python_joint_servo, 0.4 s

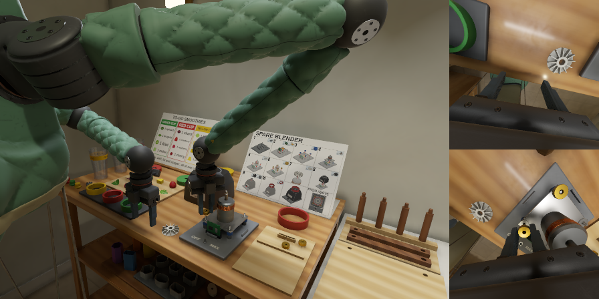R joints -52 115 7 139 -120 48 -145, 417 -400 84, 0 0 -100, 62 -78 0, 24. L joints 69 4 -109 120 -119 84 104, 357 -203 48, 0 -1 -100, -29 -96 1, 74. Torso joints 862. Base. Camera -314 -654 524, 93 25 -28, 27 -96 3
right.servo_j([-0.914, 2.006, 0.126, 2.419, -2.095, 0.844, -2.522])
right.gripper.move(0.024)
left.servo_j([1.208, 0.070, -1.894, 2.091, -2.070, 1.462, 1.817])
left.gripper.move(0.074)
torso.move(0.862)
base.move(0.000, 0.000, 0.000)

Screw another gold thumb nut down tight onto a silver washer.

right.servo_j([-0.911, 2.002, 0.121, 2.418, -2.096, 0.844, -2.525])
right.gripper.move(0.017)
